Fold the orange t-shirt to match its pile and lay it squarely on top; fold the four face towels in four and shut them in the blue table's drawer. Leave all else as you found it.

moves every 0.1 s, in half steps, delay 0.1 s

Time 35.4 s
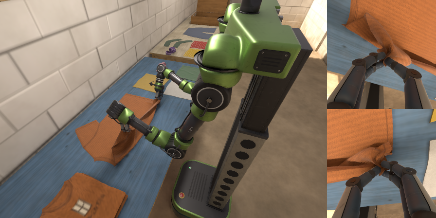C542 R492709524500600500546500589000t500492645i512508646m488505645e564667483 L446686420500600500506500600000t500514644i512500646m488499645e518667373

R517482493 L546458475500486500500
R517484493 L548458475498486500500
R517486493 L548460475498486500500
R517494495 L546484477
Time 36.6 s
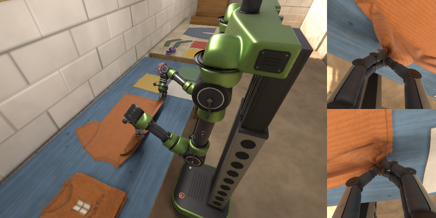C542 R498710521500600500546500589000t500492645i512508646m488505645e569668480 L465688411500600500498500600000t500514644i512500646m488499645e537671366

R483516507 L451548519500514500500
R485516506 L450548521500514500500
R485514506 L453546519502514502500
R487514506 L453546519502514502500
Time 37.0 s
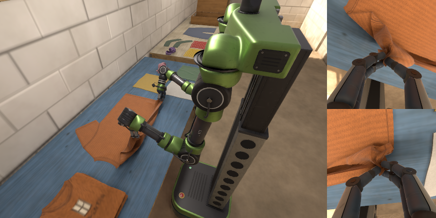C542 R495712522500600500546500589000t500492645i512508646m488505645e567668481 L456696414501600500507500600000t500514644i512500646m488499645e530670368

R485514506 L453546519502514502500
R487516506 L456546519500514500500
R487516504 L459544518500512500500
R489516504 L461542516500512500500
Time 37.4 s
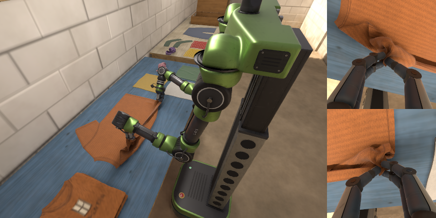C542 R492715524500600500546500589000t500492645i512508646m488505645e565667483 L448704418501600500515500599000t500514644i512500646m488499645e523669371

R489514504 L463540514500512502500
R489514504 L463540514500512502500
R489514504 L463540514502510502500
R489516504 L463540514502510500500
